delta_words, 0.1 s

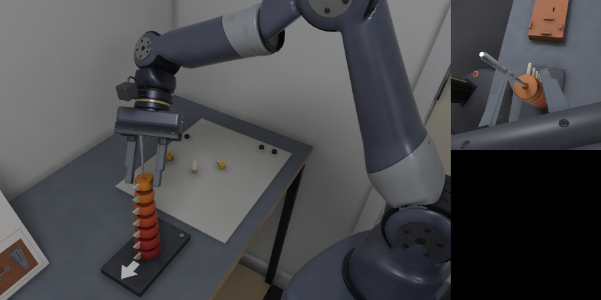R -107 450 502, -4 76 -65, -100 2 9, 38. Base. Camera 661, 5 60 80, 100 -8 0

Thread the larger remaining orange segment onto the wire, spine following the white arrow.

R right 0 open 7 B500500500
